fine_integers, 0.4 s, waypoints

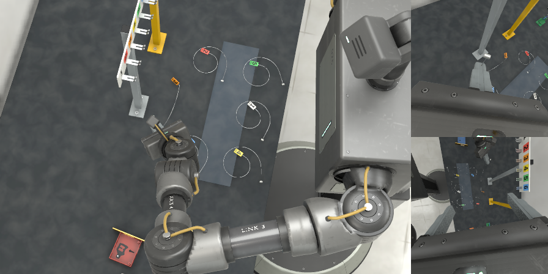R 297 -232 625, 29 31 -91, 95 -4 30, 110. L 516 -23 196, 39 -61 -69, -84 -54 0, 0. Camera 401 556 1876, -1 -31 -95, -100 -6 3
29726,-23224,62507,-21502,-21759,-6816,11000,51555,-2325,19577,22681,-12430,9769,0

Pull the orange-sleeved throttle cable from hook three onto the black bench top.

29749,-23246,62523,-21508,-21765,-6805,11000,52964,6690,6656,20727,-14696,8701,22
